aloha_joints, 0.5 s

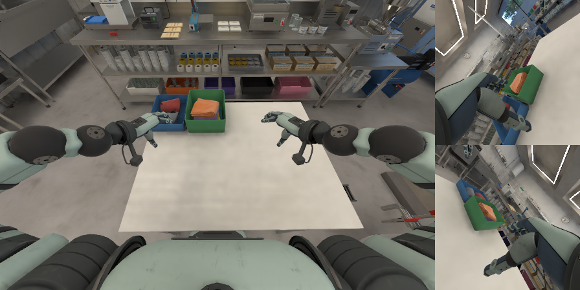R joints 119 80 79 141 46 14 -59, 441 -187 1023, 32 20 -93, 80 47 38, 81, tips 13 -10 103, 18 88 105, 3 90 105, -11 90 103. L joints 129 79 69 141 46 14 -59, 438 187 1022, 32 -18 -93, -80 48 -37, 81, tips 13 11 103, 17 -89 104, 4 -89 105, -11 -90 102. Torso joints 690. Base. Head 0 56. Camera 124 0 1411, 56 0 -83, 0 -100 0
[2.253, 1.383, 1.201, 2.468, 0.796, 0.244, -1.036, 1.00, 0.013, 0.011, 0.103, 0.017, -0.089, 0.104, 0.004, -0.089, 0.105, -0.011, -0.090, 0.102, 2.082, 1.395, 1.378, 2.456, 0.811, 0.243, -1.038, 1.00, 0.013, -0.010, 0.103, 0.018, 0.088, 0.105, 0.003, 0.090, 0.105, -0.011, 0.090, 0.103, 0.690, 0.000, 0.000, 0.000, 0.000, 0.976]

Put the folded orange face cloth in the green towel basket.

done
